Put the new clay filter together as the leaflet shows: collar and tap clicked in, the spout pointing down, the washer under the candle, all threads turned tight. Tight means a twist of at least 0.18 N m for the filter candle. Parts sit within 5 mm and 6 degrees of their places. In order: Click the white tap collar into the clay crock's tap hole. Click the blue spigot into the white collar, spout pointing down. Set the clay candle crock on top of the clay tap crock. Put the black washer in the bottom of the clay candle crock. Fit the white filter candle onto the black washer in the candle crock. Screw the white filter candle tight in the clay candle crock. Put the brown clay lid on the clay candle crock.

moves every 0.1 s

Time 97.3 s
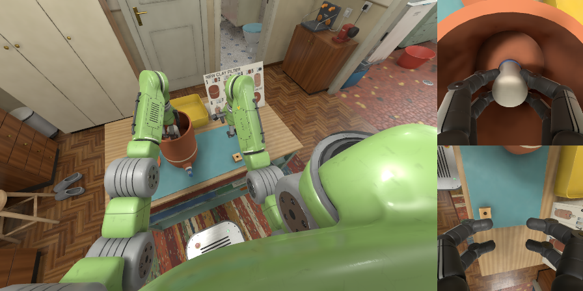C558 R506640360492598518462480590045t519469631i518530630m482531631r482469631e529611280 L441642355500600500517500599027t519521645i518478645m482477645r482522645e442590278

L500498498500560500500
L500498498501560500500
L499498497501559500500
L499498498501559500500
L499498498500560500500
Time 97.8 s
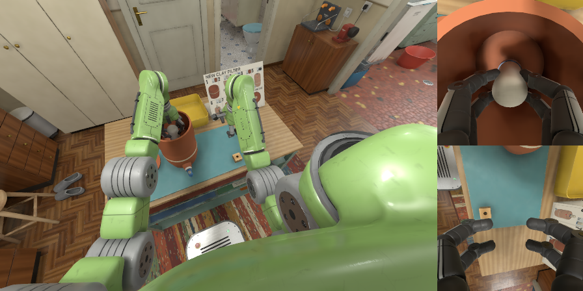C558 R506640360492598518462480590045t519469631i518530630m482531631r482469631e529610280 L441642355500600500590500544027t519521645i518478645m482478645r482522645e442587277

L500498498500561500500
L500499498501557500500
L500499498501537500500
L499499498500515500500
hold
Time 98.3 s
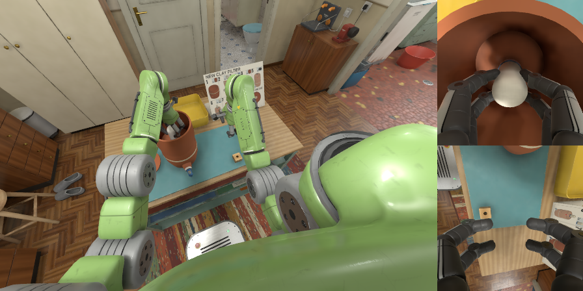C558 R506640360492598518462480590045t519469631i518530630m482531631r482469631e529610280 L441642355500600500592500461027t519521645i518477645m482478645r482522645e442584277

hold
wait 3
L499500498
hold
hold
Lt499480492i501530487m501531486r501470487
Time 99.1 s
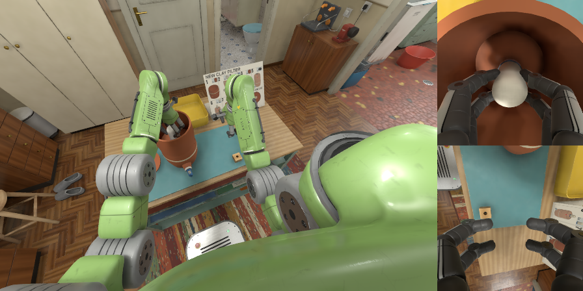C558 R506640360492598518462480590045t519469631i518530630m482531631r482469631e529610280 L440642355500600500592500461027t519521645i518478645m482478645r482522645e442584277

Lt500501500i500501500m500501500r500499500e500504502
Li500499500m500499500r500501500
L500500499t500501500i500499500m500499500r500501500
L500500499t500501500i500499500m500499500r500501500
Lt500502500i500499500m500499500r500501500
Lt499509500i500492500m500492500r500509500
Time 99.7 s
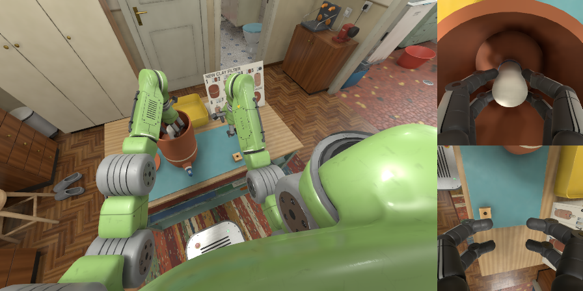C558 R506639360492598518462480590045t519469631i518530630m482531631r482469631e529610281 L441641355500600500592500461035t520525645i518474646m482474646r482525646e442584278

Lt499511501i500490501m500490501r500511501
Lt499508501
Li500496501m500496501r500504501
hold
Li500501500m500501500r500499500
L500498498
hold
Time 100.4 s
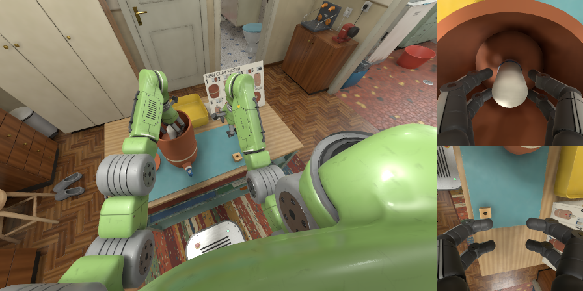C558 R506639360492598518462480590045t519469631i518530630m482531631r482469631e529610281 L441641355500600500592500461053t519534646i518466647m482466647r482534647e442584278

hold
L499498499
L499492499i500501500m500501500r500499500
L500482498t500489498i500517496m500517496r500483496
L500472498t500498500i500502500m500502500r500498500
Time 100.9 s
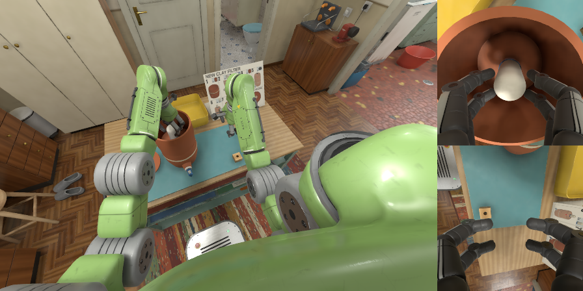C558 R506639360492598518462480590045t519469631i518530630m482531631r482469631e529610280 L441638355500600500592500461048t519533646i518469646m482469646r482531646e442583278

L500466498t500490498i500514497m500514497r500486497
L499464498t500503502i500494502m500494502r500506502
L499463499t500502501
L485469499502495499500
L463479500505486498500
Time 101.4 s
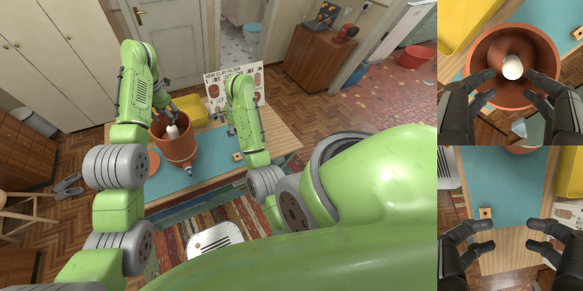C558 R506639360492598518462480590045t519469631i518530630m482531631r482469631e528610280 L437619355501600502594500465045t519531647i518470647m482470647r482530647e441575279

L444491498506482497500i500499500m500499500
L435499495505484496500
L434509492503488496500
L438519491501492497500
L447532490500495499500
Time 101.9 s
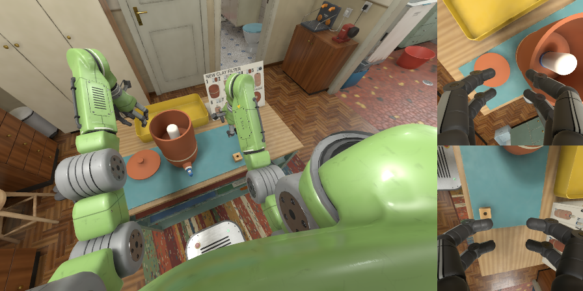C558 R506639360492598518462480590045t519469631i518530630m482531631r482469631e529610281 L409622354506599509599495487046t519531647i518469647m482469647r482531647e427579277

L459545489498497500500
L471556488496499501500
L478561489496500502500
L482562489497501503500
L484563488497501504500
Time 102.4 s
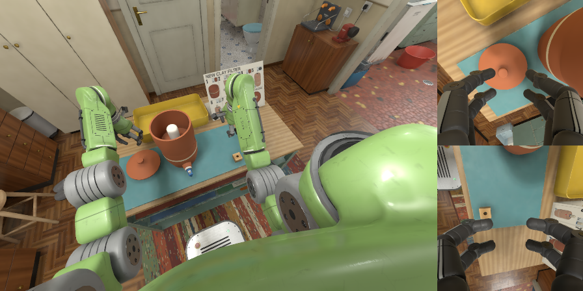C558 R506639360492598518462480590045t519469631i518530630m482531631r482469631e529610280 L391653348504600502599496489046t519531647i518469647m482469647r482531647e420593275

L486560488498501504500
L488558489499501503500
L492549492500501502500
L496538495
L499523498
